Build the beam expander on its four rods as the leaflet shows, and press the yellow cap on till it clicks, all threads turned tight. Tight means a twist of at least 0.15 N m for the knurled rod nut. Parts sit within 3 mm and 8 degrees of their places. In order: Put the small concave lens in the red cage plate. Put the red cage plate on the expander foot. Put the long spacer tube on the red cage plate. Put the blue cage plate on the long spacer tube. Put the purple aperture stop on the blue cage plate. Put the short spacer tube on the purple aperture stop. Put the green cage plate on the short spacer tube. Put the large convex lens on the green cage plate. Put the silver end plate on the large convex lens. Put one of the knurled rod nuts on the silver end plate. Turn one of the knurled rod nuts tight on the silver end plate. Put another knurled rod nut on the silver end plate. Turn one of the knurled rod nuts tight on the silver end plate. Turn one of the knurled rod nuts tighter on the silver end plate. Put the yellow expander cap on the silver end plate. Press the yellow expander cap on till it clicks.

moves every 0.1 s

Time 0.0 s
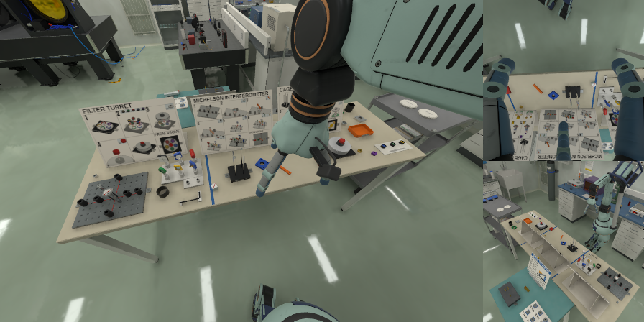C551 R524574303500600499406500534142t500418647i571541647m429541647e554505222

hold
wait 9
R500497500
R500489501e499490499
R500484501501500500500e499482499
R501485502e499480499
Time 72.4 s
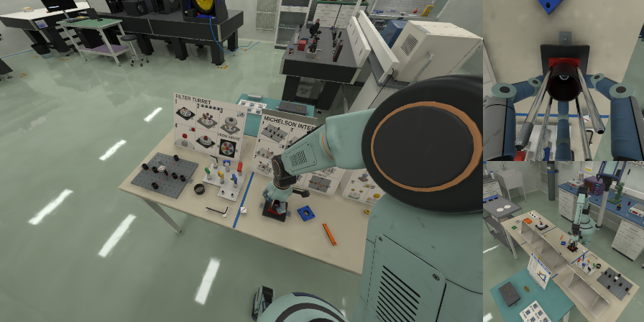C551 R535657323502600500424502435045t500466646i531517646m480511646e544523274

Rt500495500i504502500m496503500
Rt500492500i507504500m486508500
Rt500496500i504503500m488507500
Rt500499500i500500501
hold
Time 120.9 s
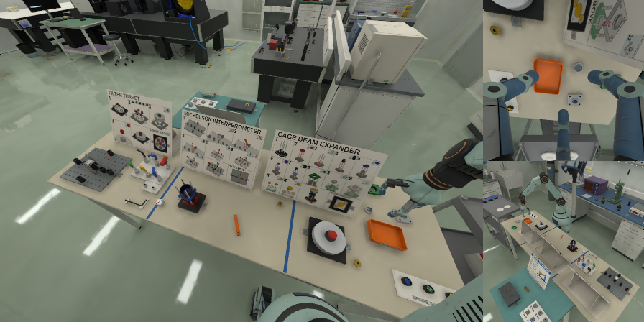C551 R637635310500600500567500574079t500452646i541524647m459524646e585521259

R542522529
R544523533
R542523534
R539524534
R531530536
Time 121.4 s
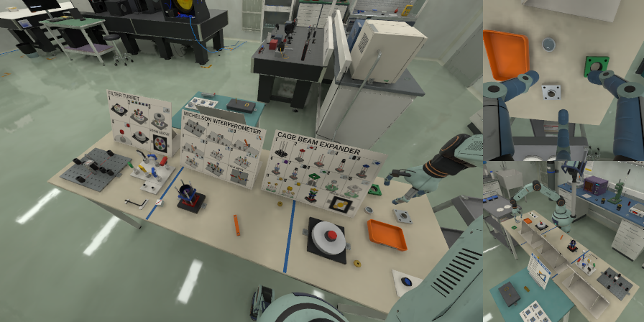C551 R659648327499600500567501574079t500452646i541524647m459524646e602542273

R521536538
R507540537
R497539534
R499530526
R505520518
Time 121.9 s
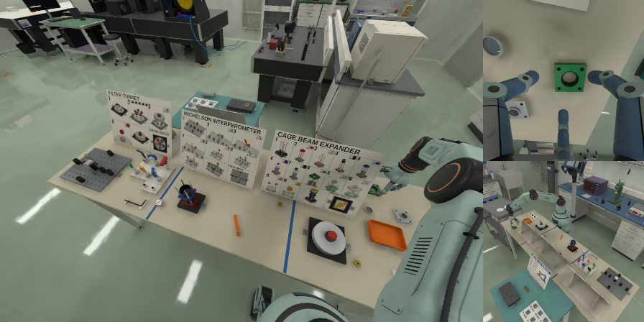C551 R662666343499600499567501574079t500452646i541524647m459524646e608566285

R506510509
R502504503
hold
hold
R499503501
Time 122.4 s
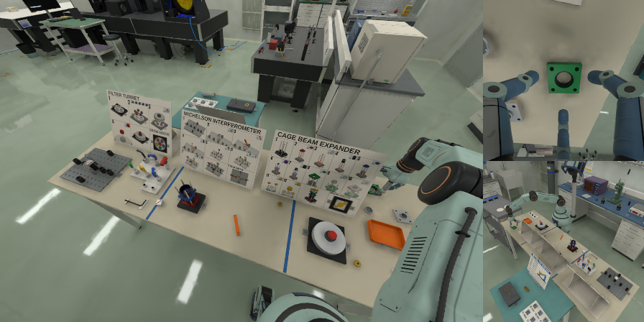C551 R663668345500600500567500574079t500452646i541524647m459524646e609571286

R498507502
R498510502
R499512501500500499500
R500511500
R500508500
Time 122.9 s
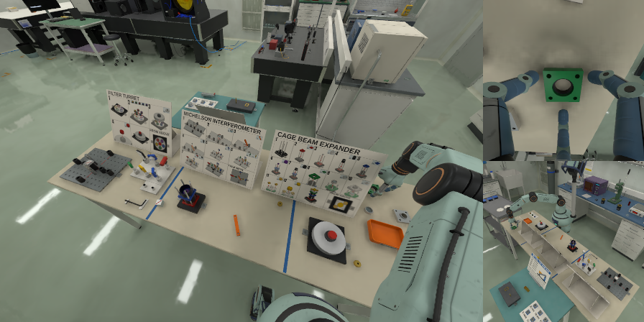C551 R663673345501600500567500574079t500452646i541524647m459524646e609573287

R500504500
hold
R500500500
Rt500505500i496498500m504498500
hold
Rt500505500i496497500m504498500
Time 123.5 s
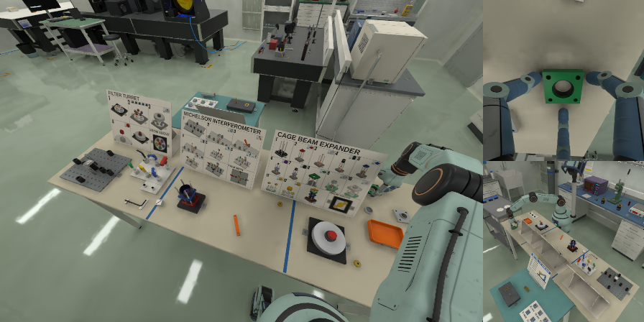C551 R663674345501600500567500574072t500456646i538522647m462522646e609574287

Rt500505500i496497500m504498500
Rt500505500i496497500m504498500
Rt500505500i495498500m504498500
Rt500499500i499500500m504498500
Rt500499500m504498500
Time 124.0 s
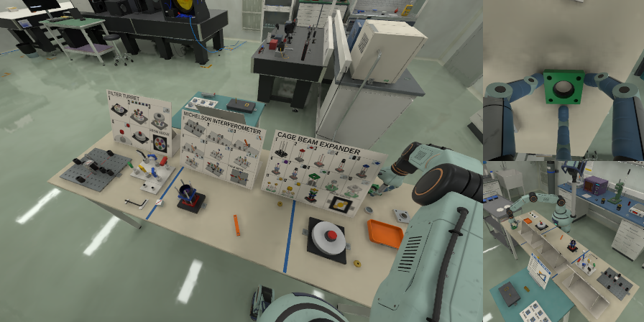C551 R663674345501600500567499574063t500460647i535521647m467519646e609574287

hold
Rm504498501
hold
Rm504498500
Rm505497500
